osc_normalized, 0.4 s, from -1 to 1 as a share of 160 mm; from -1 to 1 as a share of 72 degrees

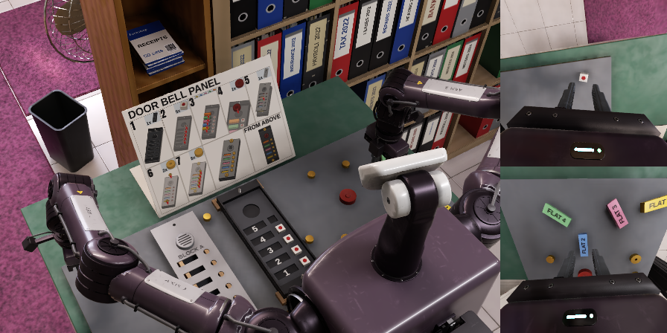R 472 -393 81, 0 0 -100, -100 -5 0, 33. L 608 387 80, 0 -1 -100, 97 -26 0, 33. Base. Camera -305 503 1441, 54 -34 -77, -54 -84 0

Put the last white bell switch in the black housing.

[0.000, 0.000, 0.000, 0.000, 0.000, 0.000, 0.40, 0.007, 0.017, 0.003, 0.003, -0.003, -0.002, 0.40, 0.000, 0.000, 0.000]
